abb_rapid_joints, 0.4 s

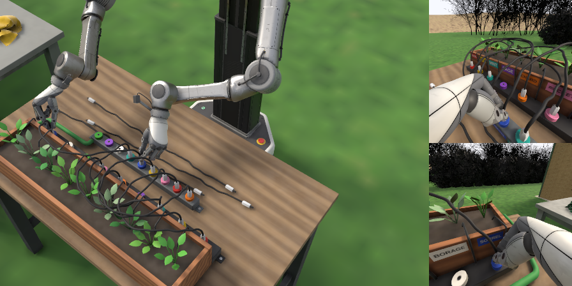R joints 39 30 -56 65 5 -43 116, 795 -208 85, 35 41 -84, 77 -64 1, 0, tips 17 39 135, 19 56 136, 6 47 76, -11 44 68. L joints 40 32 -74 86 0 -77 151, 693 154 84, 47 -27 -84, -50 -87 -1, 0, tips 17 -39 135, 18 -57 136, 7 -47 76, -11 -44 67. Torso joints 866. Base. Camera 1334 932 1340, -52 -38 -77, -61 79 2
T_ROB_R: MoveAbsJ [38.7,29.6,-56.1,65.3,4.8,-42.5,115.8], vmax, fine, tool0;
T_ROB_R: g_MoveTo 0.0;
T_ROB_R: Set_thumb [16.6,39.4,135.4];
T_ROB_R: Set_index [18.7,56.5,136.0];
T_ROB_R: Set_middle [6.5,47.3,76.0];
T_ROB_R: Set_ring [-10.7,44.3,67.8];
T_ROB_L: MoveAbsJ [40.1,31.6,-74.4,85.9,-0.2,-76.7,150.7], vmax, fine, tool0;
T_ROB_L: g_MoveTo 0.0;
T_ROB_L: Set_thumb [16.6,-39.3,135.3];
T_ROB_L: Set_index [18.3,-56.5,136.0];
T_ROB_L: Set_middle [6.6,-47.0,76.1];
T_ROB_L: Set_ring [-10.9,-43.7,67.4];
Set_torso [865.9];
Set_base [0.0,0.0,0.0];

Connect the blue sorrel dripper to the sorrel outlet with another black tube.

T_ROB_R: MoveAbsJ [38.7,30.6,-55.7,68.4,5.8,-45.3,114.8], vmax, fine, tool0;
T_ROB_R: Set_thumb [18.6,53.2,131.4];
T_ROB_R: Set_index [19.5,45.0,132.0];
T_ROB_R: Set_middle [6.5,47.3,76.1];
T_ROB_R: Set_ring [-10.7,44.3,67.9];
T_ROB_L: MoveAbsJ [40.1,32.2,-73.6,88.1,0.5,-78.6,149.5], vmax, fine, tool0;
T_ROB_L: Set_thumb [17.7,-52.0,131.5];
T_ROB_L: Set_index [19.4,-46.8,133.0];
T_ROB_L: Set_middle [6.5,-47.0,76.0];
T_ROB_L: Set_ring [-10.9,-43.6,67.4];
Set_base [0.0,0.2,0.0];
